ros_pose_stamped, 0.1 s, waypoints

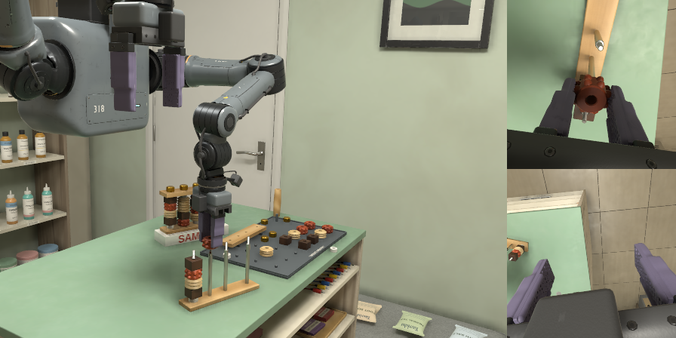R 511 -428 515, 0 0 -100, 0 -100 0, 94. L 369 -9 158, 0 0 -100, 92 -40 0, 37. Base. Camera 926 -977 563, -41 89 -20, 90 43 4
right_pose: {position: {x: 0.5106, y: -0.4281, z: 0.5150}, orientation: {x: -1.000, y: 0.000, z: 0.000, w: 0.000}}
right_gripper: {position: 0.0940}
left_pose: {position: {x: 0.3687, y: -0.0085, z: 0.1583}, orientation: {x: -0.837, y: -0.547, z: 0.001, w: 0.001}}
left_gripper: {position: 0.0373}
base: {forward: 0.0000, left: 0.0000, turn_left: 0.000}

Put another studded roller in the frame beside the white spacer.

right_pose: {position: {x: 0.5106, y: -0.4282, z: 0.5147}, orientation: {x: -1.000, y: 0.000, z: 0.000, w: 0.000}}
left_pose: {position: {x: 0.3680, y: -0.0079, z: 0.1315}, orientation: {x: -0.835, y: -0.550, z: -0.001, w: 0.001}}
left_gripper: {position: 0.0273}
base: {forward: 0.0006, left: 0.0004, turn_left: 0.000}
